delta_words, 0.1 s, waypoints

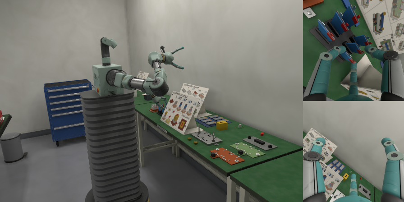R 188 116 1721, 74 7 66, 67 -3 -74, 142, tips 0 -82 147, 71 41 147, -71 41 147. L 84 604 2189, 58 77 25, 72 -63 29, 53, tips 0 40 146, 27 -16 151, -28 -16 152. Base. Camera 1504, -1 24 97, 100 6 0

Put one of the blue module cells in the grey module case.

R away 1 L up 29 close 15t500501501i495501499m502501500 B500500500
